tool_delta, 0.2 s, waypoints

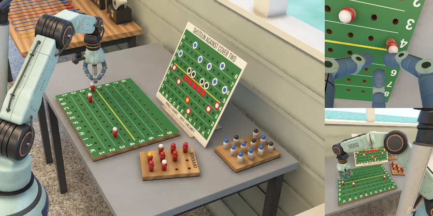R -281 994 1757, -2 100 3, -13 -3 99, 17, tips 0 -18 144, 14 8 144, -13 8 143. Base. Camera 1092, 0 55 84, 100 -1 0

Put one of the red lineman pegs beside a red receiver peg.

R445419490500500500511t500496502i505503503m495503503
